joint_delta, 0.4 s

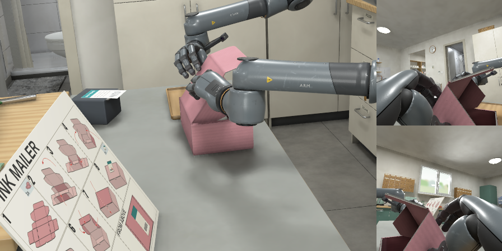R joints 19 45 -27 81 139 -64 -63, 511 -121 926, -20 81 -55, 53 56 63, 40, tips 17 19 124, 26 75 125, 6 75 124, -15 75 121. L joints 2 37 -17 102 118 -47 -49, 487 81 923, -3 -82 -57, -67 44 -60, 40, tips 17 -19 123, 26 -76 125, 6 -75 124, -15 -75 121. Torso joints 728. Base. Camera 556 1355 1321, 0 -94 -35, -100 3 -7

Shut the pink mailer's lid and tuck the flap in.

R471478521492495482417499t500500500i500500500r500500500 L471466516489504477393501t500501501i500502500m500500500r500501500 B500500500
